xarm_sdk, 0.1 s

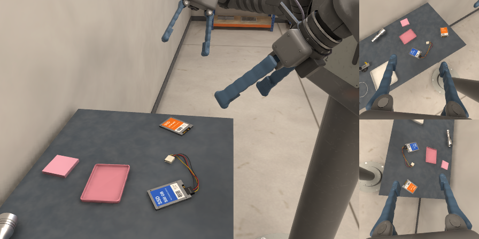R 436 -231 309, 41 40 -82, 91 -8 41, 113. L 410 124 332, 44 -44 -78, -85 -49 -21, 124. Camera 657 616 627, -19 -81 -55, -97 24 -2
right.set_servo_cartesian([435.7, -230.8, 308.8, 153.4, -23.6, 96.2])
right.set_gripper_position(775)
left.set_servo_cartesian([410.0, 124.1, 332.2, -165.1, -36.3, -69.2])
left.set_gripper_position(850)

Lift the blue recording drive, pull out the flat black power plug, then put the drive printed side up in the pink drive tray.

right.set_servo_cartesian([433.9, -267.2, 263.3, 153.4, -29.9, 93.2])
left.set_servo_cartesian([409.9, 123.9, 332.2, -165.0, -36.2, -69.2])
